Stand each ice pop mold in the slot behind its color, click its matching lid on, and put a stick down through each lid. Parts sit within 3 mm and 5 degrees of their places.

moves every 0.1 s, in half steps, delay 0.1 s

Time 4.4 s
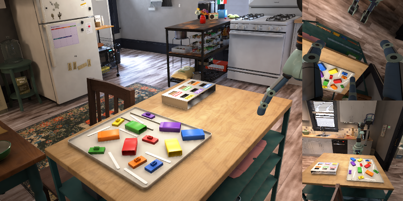C524 R583574384500600500429500430142t500418647i571541647m429541647e651515331

hold
R500496500
R500486500e500486500
R500474500e501472498
R500462500e501462498
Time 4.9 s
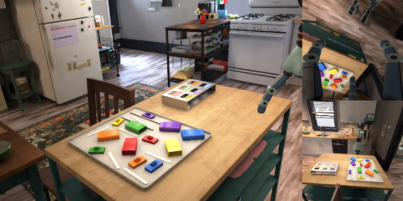C524 R583572384500600500429500430142t500418647i571541647m429541647e651514331

R500454500e500460500
R500446500e500460500
R499452502e500462500
R499456502e500462500
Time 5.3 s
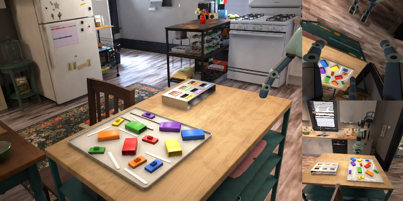C524 R583561384500600500429500430142t500418647i571541647m429541647e651506331

R500462500e500460500
R500462500e501460498
R500458500e501458498
R499460502e500458500
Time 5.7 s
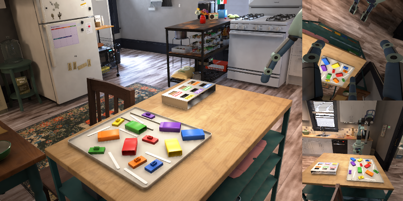C524 R583552384500600500429500430142t500418647i571541647m429541647e651497331

R499456502e500456500
R500456500e501456498
R500458500502500501500e501454498
R500460500e501454498
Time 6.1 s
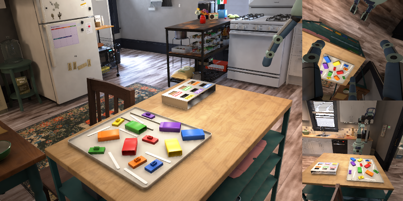C524 R583543384500600500429500430142t500418647i571541647m429541647e651488331

R500464500e500454500
R500470500e498454499
R500486500498500499500e497464501
hold
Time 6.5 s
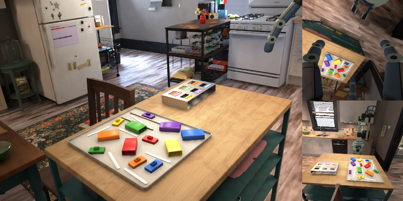C524 R583536384499600501429500430142t500418647i571541647m429541647e651478330

R501502498
hold
hold
hold
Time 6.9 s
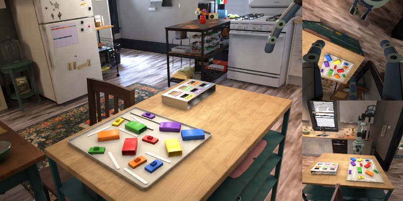C524 R583536384500600500429500430142t500418647i571541647m429541647e651476331

B501499500
B506496501
B513491502
B522485502
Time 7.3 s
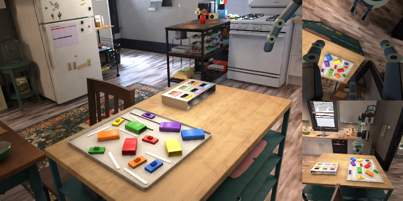C524 R583536385500600500429500430142t500418647i571541647m429541647e651476332

B529479503
B536475504
B542471505
B546468505
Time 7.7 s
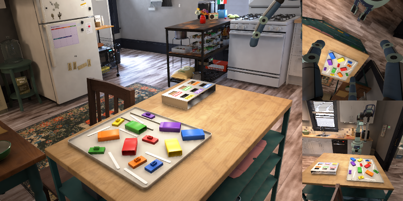C524 R579536401500600500430500429142t500418647i571541647m429541647e648476346

B549465506
B550465506
B550465506
B550465506
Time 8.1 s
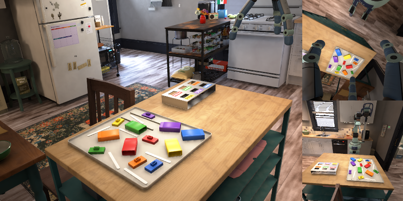C524 R574536426500600500431500428142t500418647i571541647m429541647e644476371

B547467506
B543470505
B537474504
B530479503
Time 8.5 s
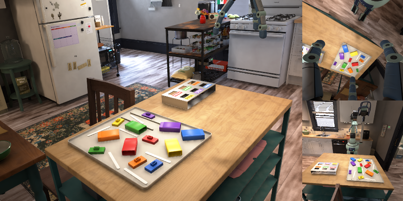C524 R568536449500600500432500427142t500418647i571541647m429541647e639476396

B523484503
B515489502
B508494501
hold
